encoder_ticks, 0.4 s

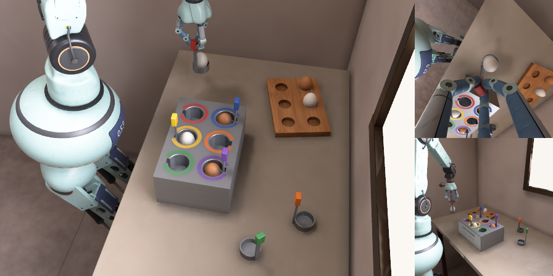R joints -28 -2 128 -3 47 30, 289 162 235, 0 2 -100, 100 0 0, 11, tips 0 -16 146, 3 2 145, -17 11 146. Torso joints 279. Base. Camera 446 -960 1088, -7 66 -75, 99 10 -1
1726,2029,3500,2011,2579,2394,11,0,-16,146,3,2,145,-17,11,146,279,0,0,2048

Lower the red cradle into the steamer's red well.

1831,1957,3534,2018,2608,2744,0,0,-1,138,-11,-6,134,0,-4,135,279,0,0,2048
